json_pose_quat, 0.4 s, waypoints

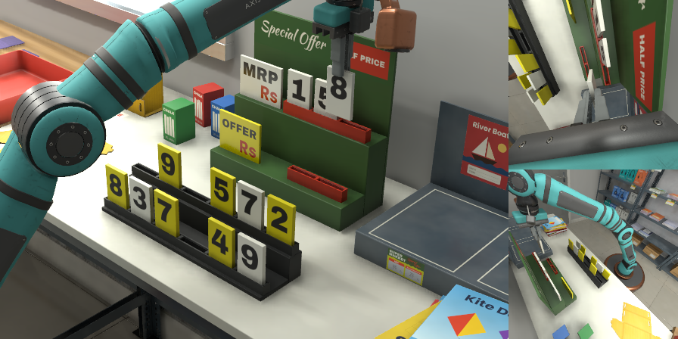R 811 -394 297, 3 0 -100, 99 -14 3, 7. Camera -416 -1052 844, 73 50 -48, 57 -82 1
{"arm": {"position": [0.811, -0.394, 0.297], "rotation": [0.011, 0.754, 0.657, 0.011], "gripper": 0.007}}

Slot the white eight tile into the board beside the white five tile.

{"arm": {"position": [0.849, -0.407, 0.276], "rotation": [0.013, 0.754, 0.656, 0.012], "gripper": 0.000}}
